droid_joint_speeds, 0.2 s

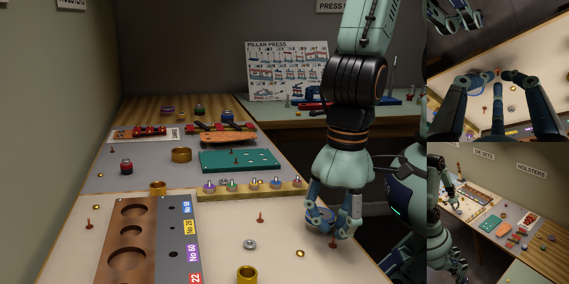R joints -42 23 133 -17 19 7, 241 239 41, 0 0 -100, 64 77 0, 15, tips 0 -16 146, 13 7 147, -13 8 146. Torso joints 272. Base. Camera 378 782 379, 12 -93 -33, -99 -13 0

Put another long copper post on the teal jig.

[0.01, 0.13, -0.01, -0.10, -0.12, 0.10, 0.90, 0.000, 0.000, 0.000, 0.000, 0.000, 0.000, 0.000, 0.000, 0.000, 0.000, 0.000, 0.000, 0.00]
